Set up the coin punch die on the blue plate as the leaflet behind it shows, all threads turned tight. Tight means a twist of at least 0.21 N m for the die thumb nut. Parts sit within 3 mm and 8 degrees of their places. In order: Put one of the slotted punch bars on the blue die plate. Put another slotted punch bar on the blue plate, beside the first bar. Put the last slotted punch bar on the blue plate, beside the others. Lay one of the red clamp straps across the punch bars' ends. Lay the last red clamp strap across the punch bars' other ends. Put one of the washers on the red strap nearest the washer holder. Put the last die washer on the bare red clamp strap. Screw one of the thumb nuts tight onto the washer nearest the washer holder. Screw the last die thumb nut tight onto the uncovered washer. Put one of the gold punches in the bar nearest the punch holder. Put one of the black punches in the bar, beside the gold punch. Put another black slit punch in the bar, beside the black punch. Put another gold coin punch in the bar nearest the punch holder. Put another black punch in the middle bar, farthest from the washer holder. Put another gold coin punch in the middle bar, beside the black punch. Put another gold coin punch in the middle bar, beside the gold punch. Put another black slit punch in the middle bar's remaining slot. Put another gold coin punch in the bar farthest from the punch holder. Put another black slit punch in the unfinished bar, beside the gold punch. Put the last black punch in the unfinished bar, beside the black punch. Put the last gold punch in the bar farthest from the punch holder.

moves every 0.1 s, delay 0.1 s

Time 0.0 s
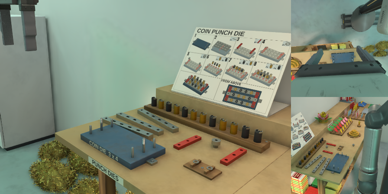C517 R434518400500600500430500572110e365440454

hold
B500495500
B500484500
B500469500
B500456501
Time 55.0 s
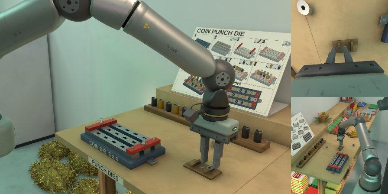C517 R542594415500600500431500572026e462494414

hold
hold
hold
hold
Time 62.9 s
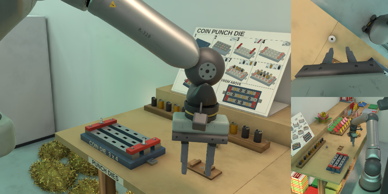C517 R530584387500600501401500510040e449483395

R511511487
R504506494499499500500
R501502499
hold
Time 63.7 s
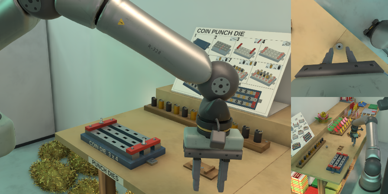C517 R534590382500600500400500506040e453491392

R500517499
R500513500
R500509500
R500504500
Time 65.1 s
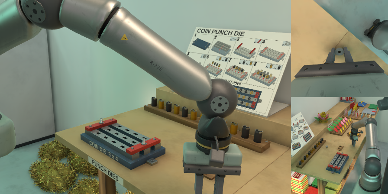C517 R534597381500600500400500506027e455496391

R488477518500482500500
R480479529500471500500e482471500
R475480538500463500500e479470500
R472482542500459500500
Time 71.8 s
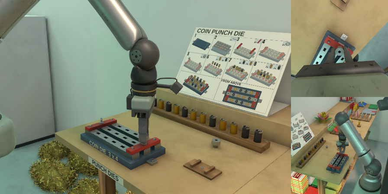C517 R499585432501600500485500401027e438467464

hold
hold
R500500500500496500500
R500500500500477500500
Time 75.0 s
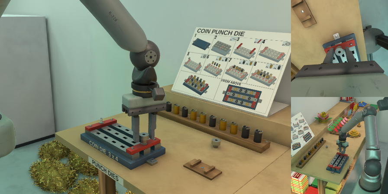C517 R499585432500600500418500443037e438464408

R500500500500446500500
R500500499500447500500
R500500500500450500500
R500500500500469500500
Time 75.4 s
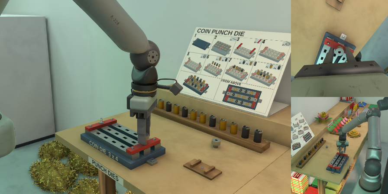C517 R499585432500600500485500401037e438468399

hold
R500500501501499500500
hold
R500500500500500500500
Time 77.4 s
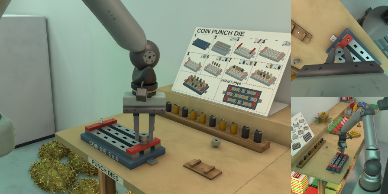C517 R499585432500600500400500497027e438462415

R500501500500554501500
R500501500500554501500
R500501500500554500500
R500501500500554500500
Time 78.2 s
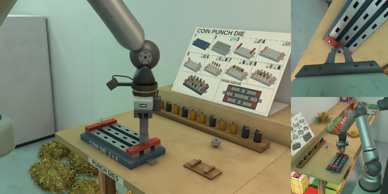C517 R499585432500600500515500599027e438460431

R500501500501553500500
R500501500500554500500
R500501500500554500500
R500501500500554500500
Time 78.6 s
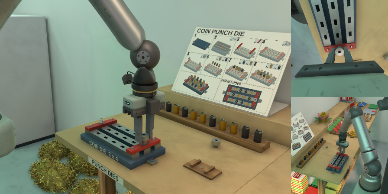C517 R499585432500600500582500557027e438460439

R500501500500554500500
R500501500500553500500
R500501500500553500500e501504516
R500501500500554500500
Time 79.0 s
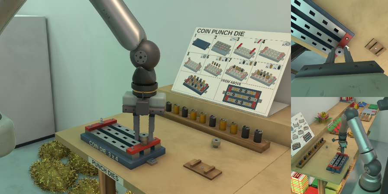C517 R499585432500600500599500489027e438461448

R500501500500554500500
R500501500500554500500
R500501500500554500500
R500501500500553500500
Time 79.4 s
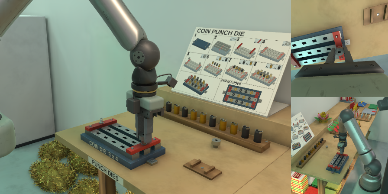C517 R499585432500600500560500420027e439464456

R500501500500550500500
R500501500500531500500
R500501500500511500500
hold
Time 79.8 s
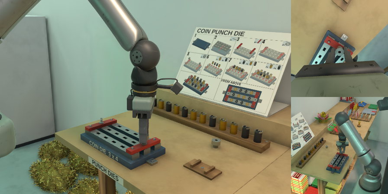C517 R499585432500600500486500401027e439467464

hold
R500501500500499500510
hold
hold
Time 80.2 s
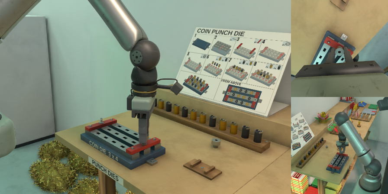C517 R499585432500600500485500401032e439467464

R500500500500500500500
R500500500500496500500
R500500500500477500500
R500499500500457500500
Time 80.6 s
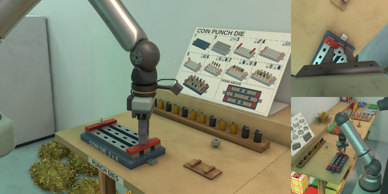C517 R499585432500600500487500401037e439467464

R500500500500448500500e499490477
R500500500500446500500
R500500499500446500500
R500500500500447500500
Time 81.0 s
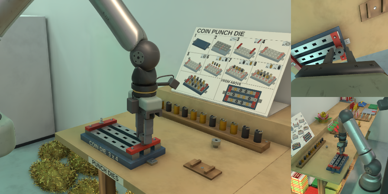C517 R499585432500600500557500418037e439463455

R500500500500447500500
R500500500500446500500
R500500500500446500500
R500500500500447501500
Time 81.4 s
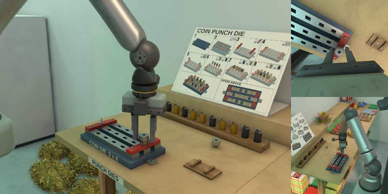C517 R499585432501600500599499485037e438461447

R500500500500447500500
R500500501500446500500
R500499500500446500500
R500500500500447500500
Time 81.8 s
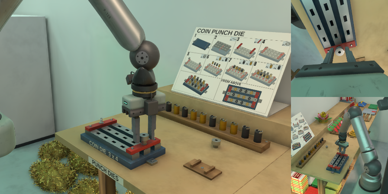C517 R499585432500600500584500554037e438460439

R500500500500447500500e500500478
R500500500500446501500
R500500499500446500500
R500501500500446500500
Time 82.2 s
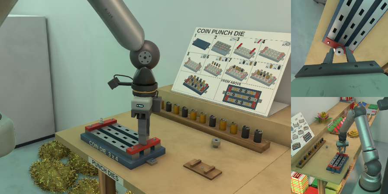C517 R499585432500600500508500600037e438460430

R500500500500447500500
R500500500500447500500
R499500500500446500500
R500500500500446500500
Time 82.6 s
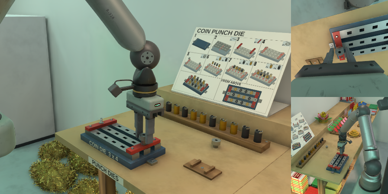C517 R499585432500600500433500574037e438460423

R500500500500447500500
R500500500500447500500
R500500500500446500500
R500500500500446500500
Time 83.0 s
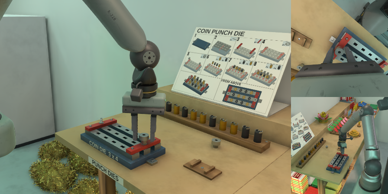C517 R499585432500600500400500501037e438462414

R500500500500447500500e500508477
R500500500500447500500
R500500500500447500500
R500501501500446500500
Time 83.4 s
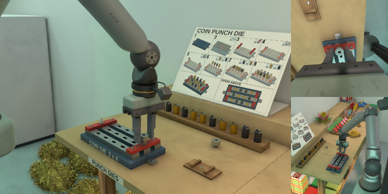C517 R499585432500600500424500435037e438465405

R500501500500446500500
R500500500500450500500
R500500500500469500500
R500500500500489500500
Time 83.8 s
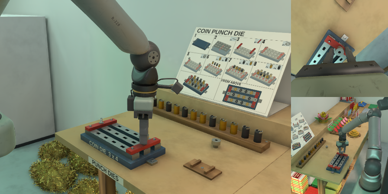C517 R499585432500600500504500400037e439470397

hold
hold
R500500500501501500463
hold
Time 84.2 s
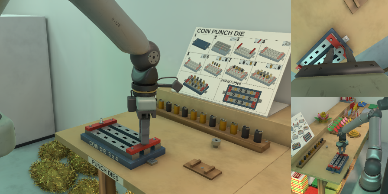C517 R499585432500600500514500401037e439470396

hold
hold
R500500500500504500500
R500500500500523500500
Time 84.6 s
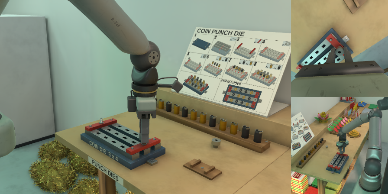C517 R499585432500600500513500401025e439470396

R500500500500543500500
R500500500500552500500e500491518
R500500500500553500500
R500500500500554500500
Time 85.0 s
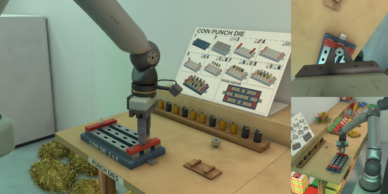C517 R499585432500600500460500408025e438467401

R500500500500554500500
R500500500500554501500
R500500501500554501500
R500500501500554500500
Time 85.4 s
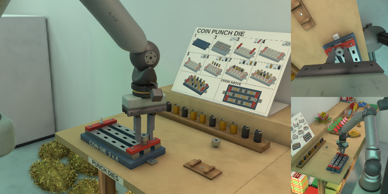C517 R499585432500600500410500457025e438463410

R500500500500554500500
R500500500500553500500
R500500500500553500500
R500500500500554501500e501498516
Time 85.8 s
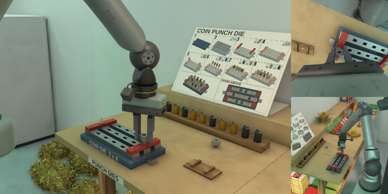C517 R499585432500600500411500546025e438461419

R500500500500554501500
R500500500500554500500
R500500500500554500500
R500500500500553500500
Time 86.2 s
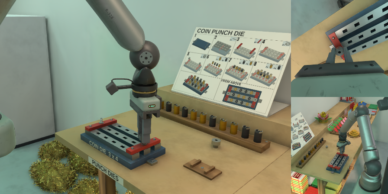C517 R499585432500600500474500597025e438460427

R500500500500553500500
R500500500500554500500
R500500500500554500500
R500500500500554500500e501502514
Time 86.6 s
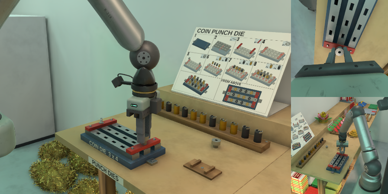C517 R499585432500600500552500585025e438460436

R500500500500553500500
R500500500501554500500
R500500500501554500500
R500500500500553500500
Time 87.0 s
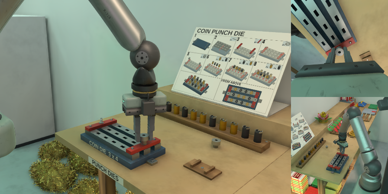C517 R499585432500600500595500530025e438461443

R500500500500554500500
R500500500500554500500
R500500500500554500500
R500500500500554500500
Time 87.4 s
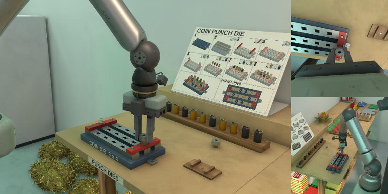C517 R499586432500600500581500442025e439462452

R500500500500554500500
R500500500500553500500
R500500500500550500500
R500500500500531500500
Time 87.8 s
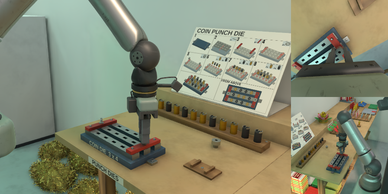C517 R499586432500600500523500403025e439466461

R500500500500511500500
hold
hold
R500500500500499500512
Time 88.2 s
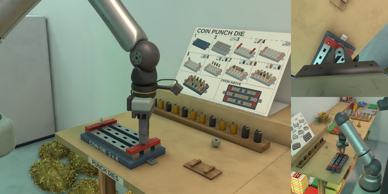C517 R499586432500600500485500401025e439467464

hold
hold
hold
R499500500500496500500
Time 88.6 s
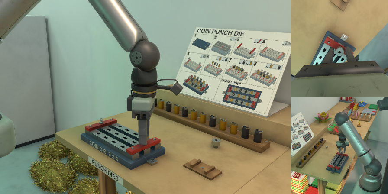C517 R499586432500600500485500401037e439467464

R499500500500477500500
R500500500500457500500e500492481
R500500500500447501500
R500500500500445500500
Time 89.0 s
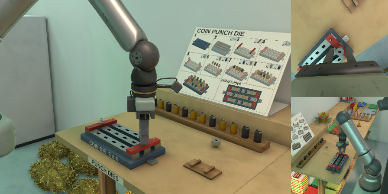C517 R499586432500600500509500400037e439465460

R500500500500446500500
R500500499500446500500
R500500500500445500500
R500500500500445500500
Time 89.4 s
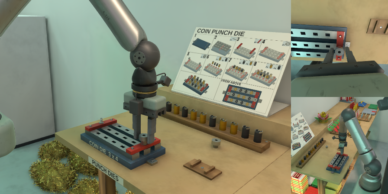C517 R499586432500600500585500448037e439462451

R500500500500446500500
R500500500500446500500e499497477
R500500500500445500500
R500500500500445500500
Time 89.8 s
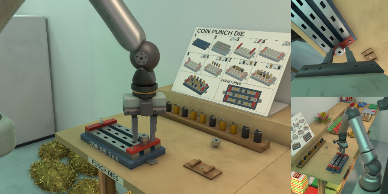C517 R499586432500600500598500518037e439461442

R500500501500446500500
R500500500500446500500
R500500499500445500500
R500500500500445501500
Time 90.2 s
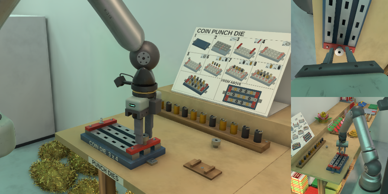C517 R499586432501600500543500590037e438460434

R500500500500446501500
R500500500500446500500
R500500500500446500500
R500500500500445500500
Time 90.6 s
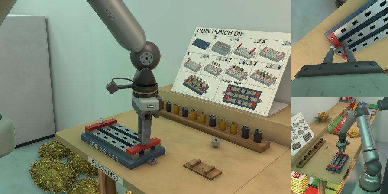C517 R499586432500600500463500593037e438460426

R500500500500445500500
R499500500500445500500e499504477
R500500500500446500500
R500500500500446500500
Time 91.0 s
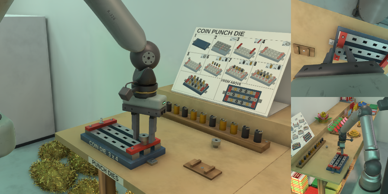C517 R499586432500600500410500544037e438462418

R500500501500446500500
R500501500500446500500
R500501499501445500500
R500500500500445500500
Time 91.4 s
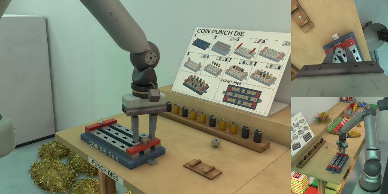C517 R499586432500600500411500454037e438464409

R500500500500446500500
R500500501500450500500
R500500500500468500500
hold
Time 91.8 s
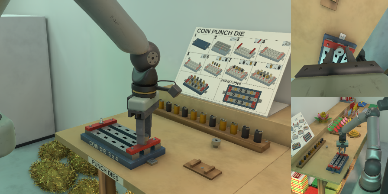C517 R499586432500600500472500404037e439468400

R500500500
hold
R500500500500500500463
hold
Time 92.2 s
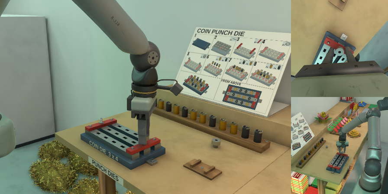C517 R499586432500600500482500402037e439468400

hold
hold
R500500500500504500500
R500500500500522500500
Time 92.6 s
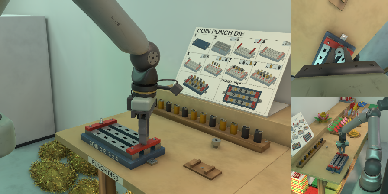C517 R499586432500600500482500402025e439468400

R500500500500542500500e500494512
R500500500500551500500
R500500500500553500500
R500500500500552500500
